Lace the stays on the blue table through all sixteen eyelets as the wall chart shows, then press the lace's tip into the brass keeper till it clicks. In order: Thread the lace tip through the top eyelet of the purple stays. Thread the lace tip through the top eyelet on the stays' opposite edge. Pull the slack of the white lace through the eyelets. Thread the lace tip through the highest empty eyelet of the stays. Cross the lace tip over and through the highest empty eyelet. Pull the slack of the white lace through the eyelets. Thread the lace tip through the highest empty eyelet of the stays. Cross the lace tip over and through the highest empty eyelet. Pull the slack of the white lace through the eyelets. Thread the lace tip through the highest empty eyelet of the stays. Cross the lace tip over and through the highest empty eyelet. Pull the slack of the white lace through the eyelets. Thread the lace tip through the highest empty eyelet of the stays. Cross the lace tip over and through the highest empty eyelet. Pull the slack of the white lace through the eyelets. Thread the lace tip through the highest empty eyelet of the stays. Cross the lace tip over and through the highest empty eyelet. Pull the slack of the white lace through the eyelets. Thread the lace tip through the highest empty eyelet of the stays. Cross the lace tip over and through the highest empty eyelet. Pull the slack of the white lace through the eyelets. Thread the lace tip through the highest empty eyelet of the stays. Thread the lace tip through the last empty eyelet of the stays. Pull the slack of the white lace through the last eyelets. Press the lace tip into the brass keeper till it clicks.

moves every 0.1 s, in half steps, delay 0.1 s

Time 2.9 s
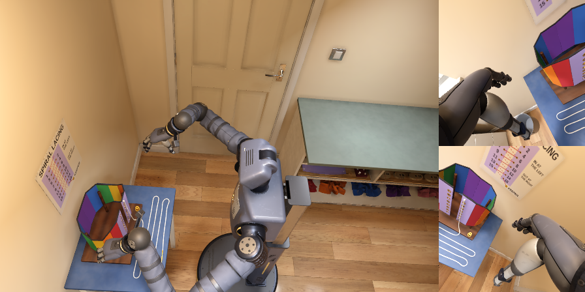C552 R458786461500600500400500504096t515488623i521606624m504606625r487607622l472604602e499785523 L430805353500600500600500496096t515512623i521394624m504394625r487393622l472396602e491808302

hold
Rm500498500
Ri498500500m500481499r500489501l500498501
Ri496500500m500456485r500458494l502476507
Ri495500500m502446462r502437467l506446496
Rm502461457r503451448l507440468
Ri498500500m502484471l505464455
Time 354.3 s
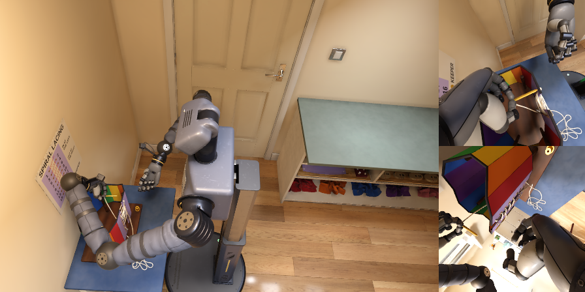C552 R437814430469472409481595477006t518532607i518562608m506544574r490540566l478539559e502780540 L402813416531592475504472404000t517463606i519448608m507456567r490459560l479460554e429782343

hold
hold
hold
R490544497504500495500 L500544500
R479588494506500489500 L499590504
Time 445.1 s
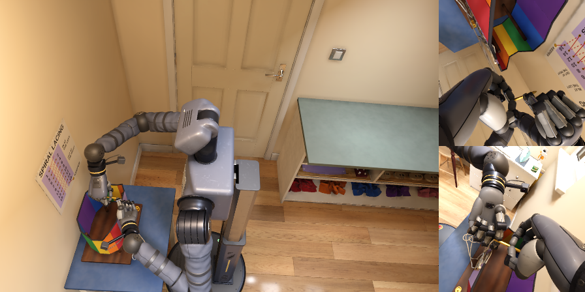C552 R413800407515599508497508400000t518537606i519551608m507544564r490542557l478541552e435777495 L420798409465456582510410457000t517463606i519448608m506456572r490460564l479461557e508818322

Lm500500497
Lm500500497r500500497l500499498
hold
Li501504498m500500497r499499498l500499499
hold
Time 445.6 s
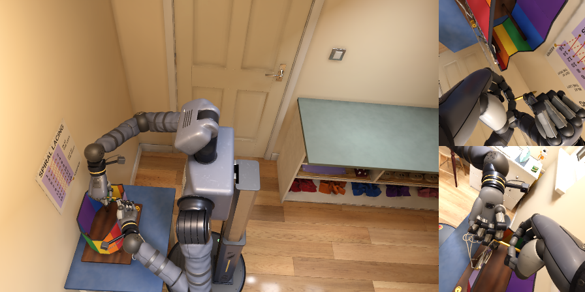C552 R413800407515599508497508400000t518537606i519551608m507544564r490542557l478541552e435777495 L420798409465456582510410457000t517463606i519448608m506456567r491460560l479460554e508818322

L500500500
hold
hold
hold
Ri501497498
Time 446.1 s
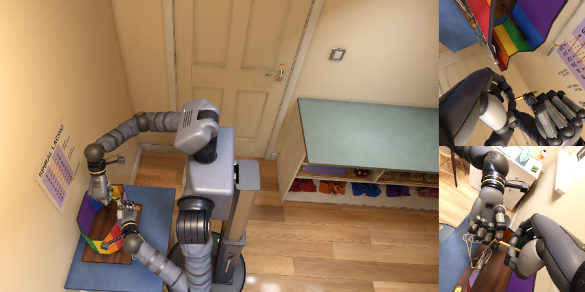C552 R413800407515599508497508400000t518537606i519551608m507544564r490542557l478541552e435777495 L420799409465456582510410457000t517463606i520448608m506456565r490459559l478460553e508818322

Rt500501500i500499500 L500500500
Rt500499500i500501500
Rt500497500i499503500
Rt500496500i499504500
Rt500494500i499507500m500500501r500500501l500500501 L500500500
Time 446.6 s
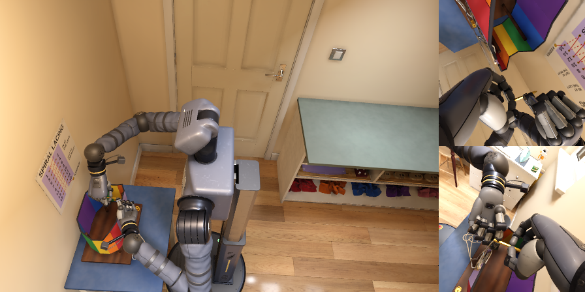C552 R413800407515599508497508400000t518536606i519553608m507544564r490542557l478541552e435777495 L420799409465456582510410457000t517463606i520448608m506456565r490459559l478460553e508818322

Rt500496500i499510499m500499505r500499504l500500502
Rt500499500i499507500m500500504l501498505
Ri500503500m500500506r500500504
Rm500500505r500501503l500500502
Ri500499500m500500504r500500502l500500502 Lm500499500r500499499l500499499
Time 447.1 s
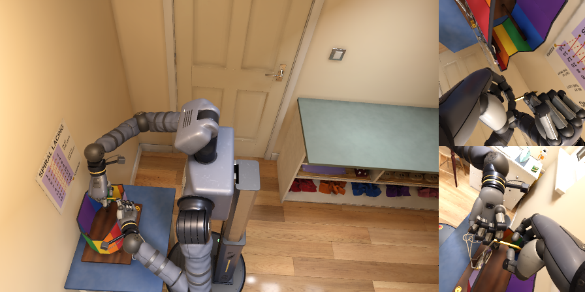C552 R413800407515599508497508400007t518532606i518563608m507544569r490541562l479540557e435777495 L420799409465456582511410457000t517463606i520449608m506456565r490459559l478460553e508818322

R500494500r500500502 L503500500i500503498m500499501r500499500l501500500
R500488500m499500501 L507502498496502499500m500500502
R501484498r500499501l500500501 L518506493488502496500r500500501l501501501
R501484498m500500501r500499501 L530510490479502494500t501498499r500500501l500500501
R501486498l501499501 L547520488472504491500
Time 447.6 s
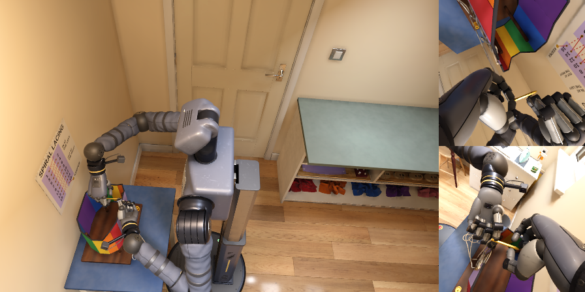C552 R413798407515599507497508400006t518532606i518562608m506543574r490541565l478540559e435776494 L422799409465460584509409460000t517463606i519449608m506456567r490458559l479460553e509817321

R500488500503500500500r500499501 L554532486467506490500
R502492501504500501500 L548552487472506491500
R500498503507500501500 L535572491479504494500
R499504504510500503500 L520594498488502496500
R498508506512500504500 L508608499494502498500
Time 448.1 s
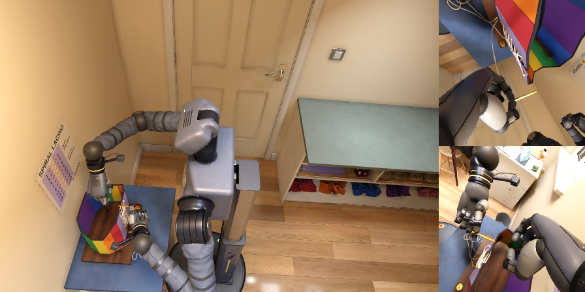C552 R413795407515598510497511401006t518532606i518562608m506543574r490540566l479539560e433774493 L433812406466484593501401483000t518463606i519449608m506456567r490458560l478459554e514813314

R499510504513500503500 L503616500
R499514504513500503500 L501618498
R499516504511498506500 L501618498
R502520504508498509500 L501616498
R504524501504498511500 L502612501
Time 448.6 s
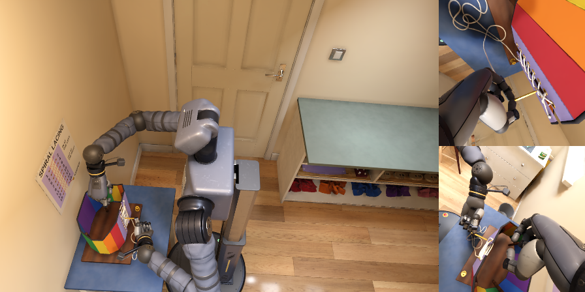C552 R412799409511597521497522402006t518532606i518562608m506543574r490540566l479539560e432772492 L434842406467486593500401485000t518463606i519449608m506456567r490458560l478459554e519813316

R504528501503498512500 L500604500
R506532499502496514500 L497588500
R504532498499496514500 L496570499
R504532498499496514500 L494552501
R503528500500498513500 L494536501
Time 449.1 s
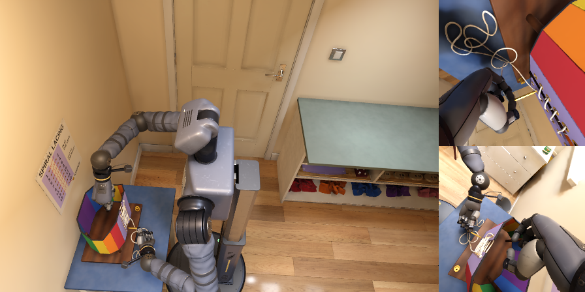C552 R413806409499597524497524403006t518532606i518562608m506543574r490540566l479539560e434775493 L434867406467486593500401485000t518463606i519449608m506456567r490458560l478459554e515817322

R503516500 L497518500t500497499
R503506500
hold
hold
hold
hold
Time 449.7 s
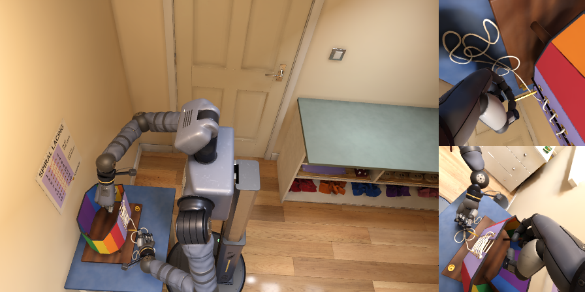C552 R413810408494597524496524403006t518532606i518562608m506543574r490540566l479539560e435777494 L433872406467486593500401486000t517463606i519449608m506456567r490458560l478459554e514818325

Lr500500499
Lm500500499l500500499
Re493478509 Li501504498
Re486456515 Lt501496498
Re485448516
Re489458511
hold
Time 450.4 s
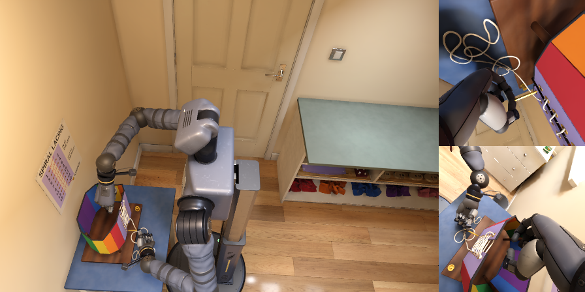C552 R413810408493597524496524403006t518532606i518562608m506543574r490540566l479539560e433770496 L433872406467487593500401486000t518463606i520449608m506456566r490458559l478459553e514818325

hold
R498508499500500497500 Lt500497499i500503498
R491550495499502489500 L500500497501500496500m500500501r500500501l501500501
R482596491500506477500 L496500495501500493500
R476620492501508473500 L495500496m500500502
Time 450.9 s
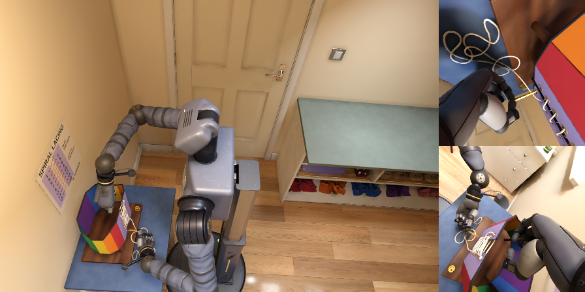C552 R413814408497597524497524403006t518532606i518562608m506543574r490540566l479539560e432769496 L433872406467487593499401485000t517463606i519449608m507456566r490458559l478459554e514818325

R475622490502508474500e508548461 L494500498
R475622490502506474500 L493500499
R477620490501506473500 L490500500
R480618490501508476500 L487500500
R483610492502508478500 L484500501
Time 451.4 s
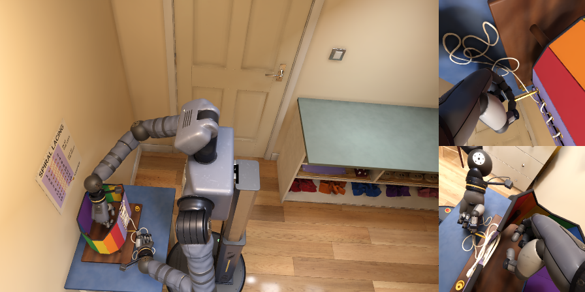C552 R407846406524594525497526404006t518532606i518562608m506543574r490540566l479539560e435783483 L432872405466487593497401486000t517463606i519449608m507456568r490458560l479459554e512819324

R493592492501504483500 L482498501
R505572494501504486500 L480498500
R516552492505502484500 L476500499
R525536494507502478500 L472500501
R528524494507502478500 L472500501
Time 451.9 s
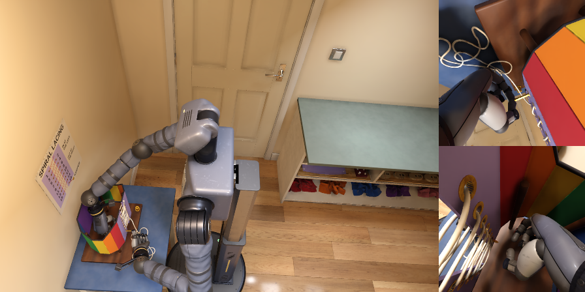C552 R408869403542587526498529404006t518532606i518562608m506543574r490540566l479539560e438792465 L426872405466487593497401485000t517463606i519449608m507456568r490458560l479459554e508819325

R527520498505502484500 L476500499
R524518501502500491500 L486500499
R519516505t500504500i501496500
R512508504t500505500i501495500
Ri501495500
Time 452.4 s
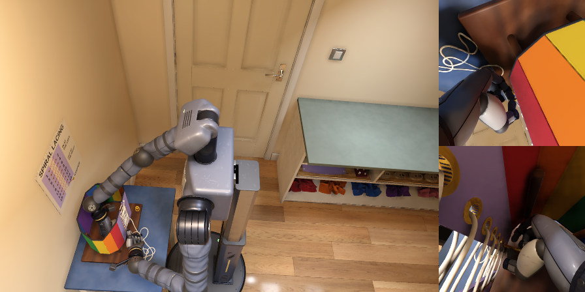C552 R415874403553580528501532405005t518533606i518561608m506543574r490540566l479539560e440794458 L421872405466487593497401485000t517463606i519449608m507456568r490458560l479459554e504820327

R500500500i500495500
Ri500495500
R500500500501500498500t500501500i500495500 Lm500500499
Rt500498500i500499500
Rt500501499i500498498m500500499r500501499l500501499
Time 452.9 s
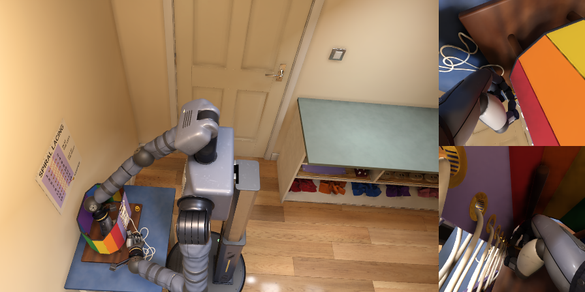C552 R415874403553580528501532405000t518537606i519554608m507544574r490540566l479539560e441794458 L421872405466487593497401485000t517463606i519449608m507456568r490458560l479459554e504820327

R500500500t500502498m500500497r500500497l500500497 Lr500500499
Rt501504498i501497498
Rt500503499m500500497r500500497l501500497
Rm500500497r500500497
Rm500500497r500500497l501501498
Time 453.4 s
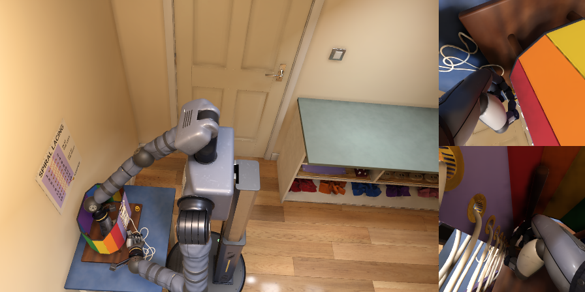C552 R415874403553580528501533406000t518537605i519553607m507544571r490540563l479539557e441794457 L421872405466487593497401485000t517463606i519449608m507456567r490458559l479459554e504820327

Ri500497499m500500497r500501497l500501498 Ll500500499
Rm500500497 Lt500499499i500500499m500500501r500500501l500500501
Rt500503499l500501498 Lt500503500i499494499m500501503r500500502l500501504
Lt500505500i499490500m500502504r500503504
Rm500501499r500501499 Li499491500m500501504r500502504l500500503
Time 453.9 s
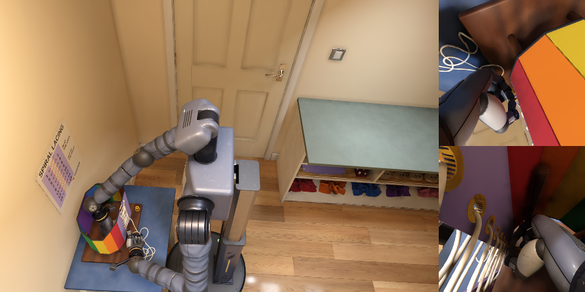C552 R415874403553580528501533406000t518537606i519552608m507544566r490541559l479540554e441794457 L421872405466487593497401486000t517463606i519447607m507457568r490459560l479460555e504820327

Lt500503500r500501503l500500502
R497500500499500502500 L501500498m500499502
R484498501497500510500 L504500485m500499502r500499502
R470494502495502519500 L509496472
R463492502494500524500e490490533 L516486469
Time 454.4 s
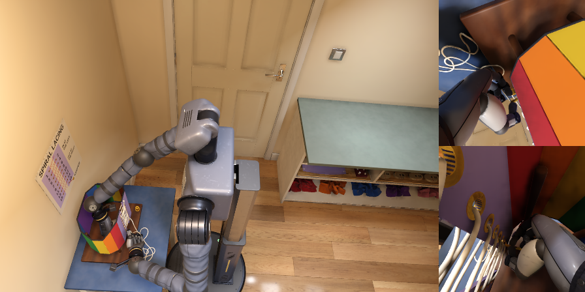C552 R414874403551582528500532405000t517537606i519552608m507545565r490542558l479541553e440794459 L422872404466487593497401486005t517468606i518438608m507457573r490460565l478460559e505820326

R463488502494498524500 L518472476502498501500
R469478504495496519500 L519456482506498502500
R476464504496496515500 L516438489508500503500
R485444506 L511424496509500507500
R492426507 L506414499511498509500
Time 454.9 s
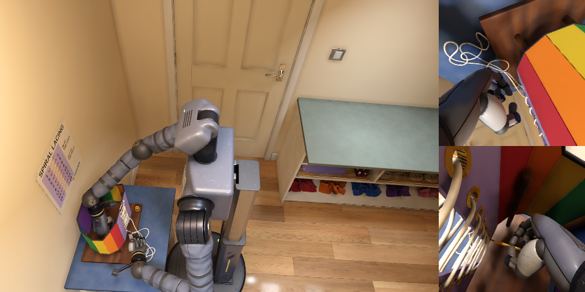C552 R405870404534591525497528404000t517537606i519552608m507545565r490542558l479541553e438791467 L426863398466484593498402483006t517468606i518438608m507457574r490460566l478460559e511816319

R498416506 L503410502514498508500
R499410504e484464541 L503408502514498508500
R501408506498500499500e482462537 L503408502514500508500
R504410505496502499500e486466537 L503408502514500508500
R509414505494502498500 L503408502514498508500
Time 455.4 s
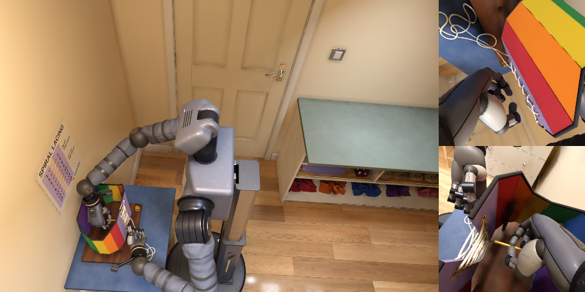C552 R403847405533591524497527404000t517537606i519552608m507545565r490542558l479541553e434783478 L427839398466472590505404472006t517468606i518438608m507457574r490460566l478460559e516812313

R512414504494500498500 L502408504515498509500
R512414504494500498500 L502408504514498511500
R512414504494502498500 L500410503513498510500
R512416504494502498500 L496418505512498507500
R512416504494502498500e493466525 L490428510511500506500
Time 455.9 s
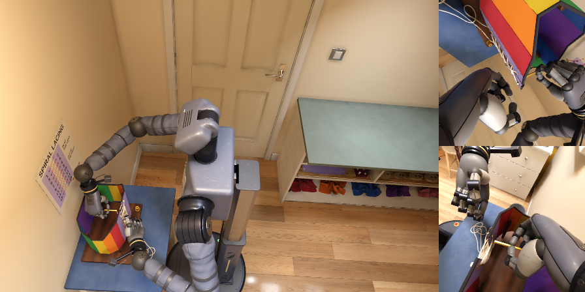C552 R406824406534592518495521402000t517537606i519552608m507545565r490542558l479541553e432776487 L428814399467459585514409461006t517468606i518438608m507457574r490460566l478460559e518810309

R509416505494502498500t501503499 L479444514
R509416505494500498500 L471456518503500502500
R512416504493500499500 L466466521
R512422504493502499500 L466472521
R508450503 L477482513
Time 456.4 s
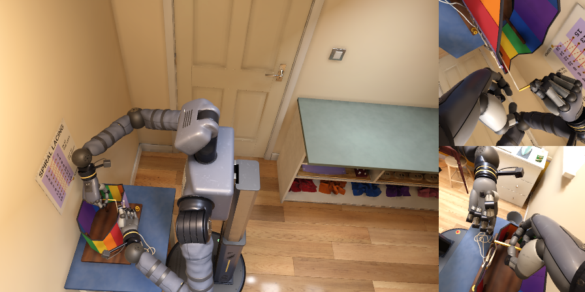C552 R409802407534593512494515401000t518538606i519552608m507545565r490542558l479541553e430768493 L422799403468454583516411456006t517468606i518438608m507457574r490460566l478460559e509812311

R502482501
R501498498
hold
hold
hold
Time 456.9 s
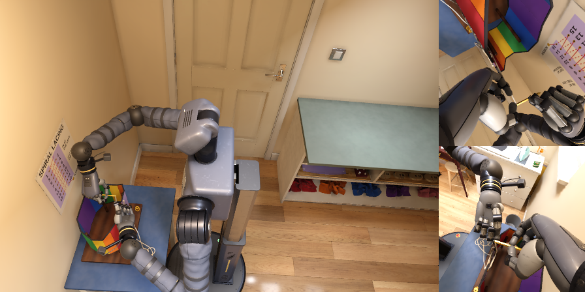C552 R410795407535593510493513401000t518538606i519552608m507545565r490542558l479541553e430765494 L419797404468453583516411456006t517468606i518438608m507457574r490460566l478460559e505813312

L497492513499498489500
L493484525500496480500
L491482528499496484500
L490486523499496492500
L495492514
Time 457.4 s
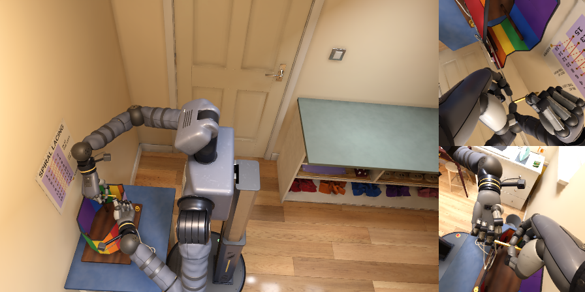C552 R410796407535593510494514401000t518538606i519552608m507545565r490542558l479541553e430765494 L418795408462457582509410457006t517468606i518438608m507457574r490460566l478460559e502815315

L498496503500500500500
hold
Lt500496500i500504500
Lt500495500i500505500
hold
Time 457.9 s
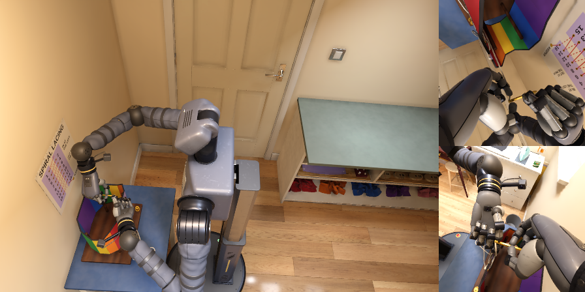C552 R410796407535593510494514401000t518538606i519552608m507545565r490542558l479541553e430766494 L417794410461458582508410457004t517467606i518439608m507457574r490460566l478460559e500816317

Li500505500
Li500505500
Lt500499500i500505500
Lt500498500i500505499
Lt500501500i500501500
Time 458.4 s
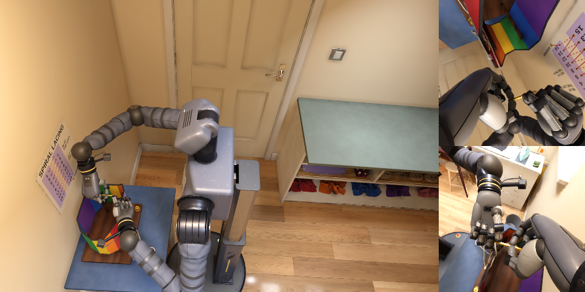C552 R410796407535593510494514401000t518538606i519552608m507545565r490542558l479541553e430766494 L417794410461458582508410457000t517463606i519446608m507457574r490460566l478460559e500816317

Lt501498498i501503498m500500499r500500499l501500499
Lt501496498i501504498m500500497r500500497l501500497
hold
Lm500500497r500500497l500500498
Lm500500497r500500497l500500498
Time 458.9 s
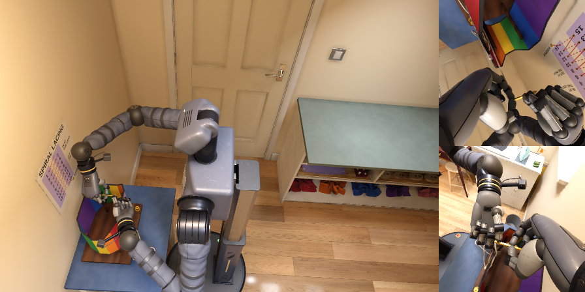C552 R410796407535593510494513401000t518538606i519552608m507545565r490542558l479541553e430765494 L417794410461458582508410457000t518462606i519447608m507457571r490460563l479460557e500816317

Lm500500497r500500497l500500498
Lm500500497l500499498
Ri500498500 Lr500499498l500499498
Rt500501500i500499500 Lm500499498
Rt500499500i500501500
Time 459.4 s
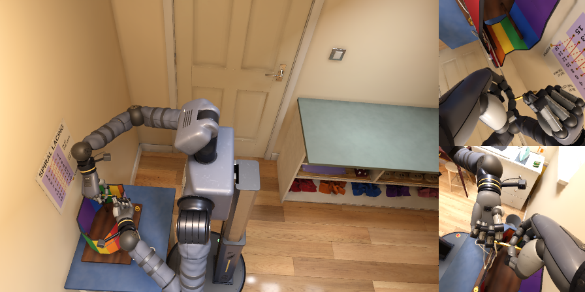C552 R410796407535593510494514401000t518538606i519552608m507545565r490542558l479541553e430765494 L417794410461458582508410457000t518462606i519447608m507457567r490460560l479459554e500816317

Rt500498500i500502500 Lr499499499
Rt500496501i499504500
Rt500495501i499505500
Ri499508499m500499503r500499503l500499502
Rt500498500i499506500m500499504r500499504 Lt500498499m500500501r500500501
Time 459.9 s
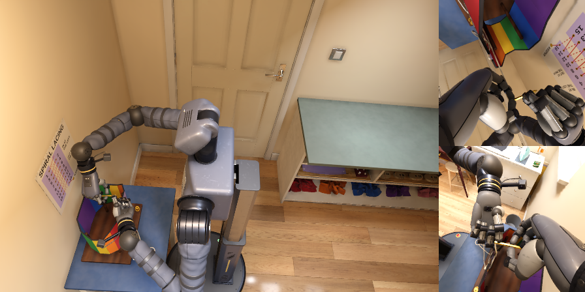C552 R410796407535593510494514401002t517534607i518556608m507545565r490542558l479541553e430765494 L417794410461458582508410457000t518462606i519448608m507456566r490458558l478459553e500816317

Rm500500506r500500504l501498503 Ll501500501
Rm500500506r499500503l501498503 Lm500500502
R500496500498500499500 Lr500500501
R500482503497502498500r500500502l500500502 L500502500499500502500
R501468508492508494500r500500502 L500502500499502504500
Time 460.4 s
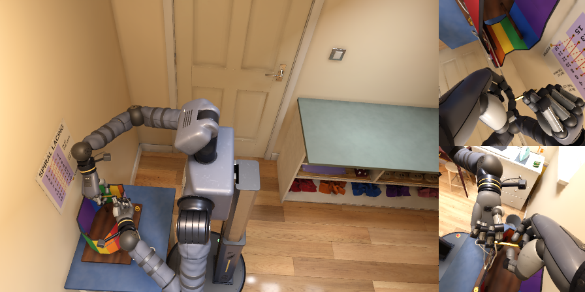C552 R410795407535593510494513401006t517532607i518562608m507544573r490541563l479538557e430766494 L417794410461458582508410457000t518462606i519448608m507456567r490459560l479459554e500816317

R501472521483518489500r500500502 L498504496496504512500
R506486535475526486500l500501501 L495506491493508522500
R510500546469530481500 L491510488487510533500
R512508550466534479500e569544581 L490512487484514543500
R512514550466536476500l500500501e575544576 L489514484483516548500
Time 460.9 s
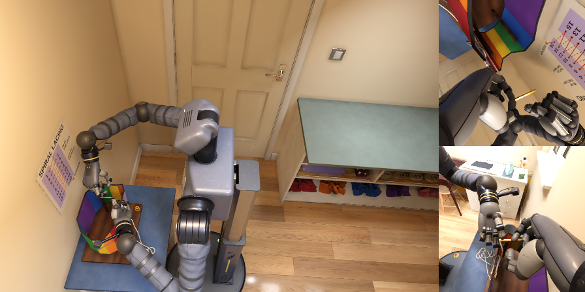C552 R412790413544589487477498403006t517532607i518562608m507544574r490541566l479539559e438770505 L416795408473457586520410462000t518462606i519448608m507456568r490459560l479459554e498814313

R511512544466534471500e577542564 L489514481483516548500
R511514534470530464500e567538547 L488512480482516549500
R512514527473526459500 L488512480482516549500
R513514523476524456500 L488510483482518549500
R512514520477522454500 L487508487482520547500
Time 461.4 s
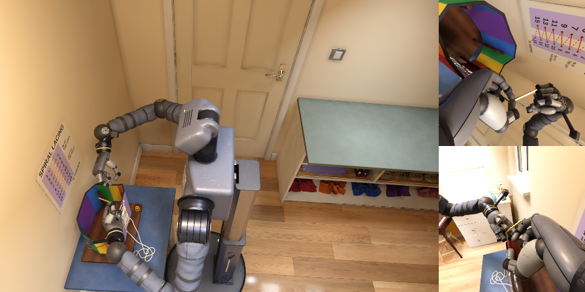C552 R415793422557565450447483417006t517532607i518562608m507544574r490541566l478539560e456781521 L414799404504466594553421470000t518462606i519448608m507456568r490459560l479459554e493811309

R514514521478522453500 L485504491483524545500
R514516521478522453500 L485502493481526544500
R515514519477522452500 L484500498481528544500
R517514518477522452500 L484500498481528544500
R518514516480522454500 L484500498481528544500
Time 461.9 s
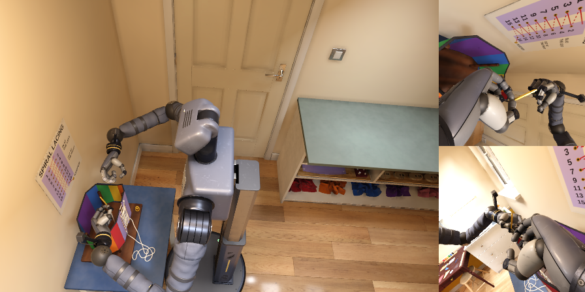C552 R419795427564525427426495433006t517532607i518562608m507544574r490541566l478539560e470788526 L411801401534490593575443466000t518462606i519448608m507456568r490459560l479459554e483809309

R522514514484524455500e554502524 L486498499483528542500
R524514511494526455500 L486498502483528542500
R527514508506526456500 L488500503481530541500
R528512504513528457500 L488502506481534538500
R529514502519528456500 L487504510480536535500
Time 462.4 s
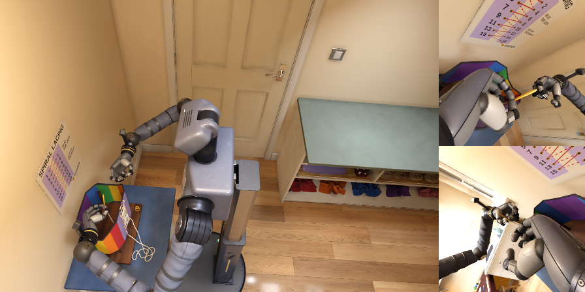C552 R424797430548494413415523452006t517532607i518562608m507544574r490541566l478539560e484787533 L408802401556522580582468452000t518462606i519448608m507456568r490459560l479459554e469806311

R528514499522528456500 L486504515481538534500
R527512501522528459500 L489506517481538531500
R522508502516524467500 L491506515483530525500
R516506502510518475500 L494504511487524517500
R513506500510514477500 L497502510489520514500
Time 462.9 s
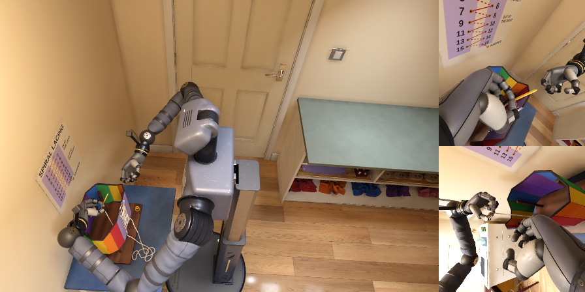C552 R430801429522496403422560480006t517532607i518562608m507544574r490541566l478539560e487769542 L406805404567552553570481431000t518462606i519448608m507456568r490459560l479459554e453800317

R513506500510514477500e471444505 L497502510491520515500
R513508500504516475500 L494506511489522517500
R516514499499516472500 L495506514487526520500
R514520501496518466500 L495506516486530522500
R513526503487522462500 L496506522482534524500
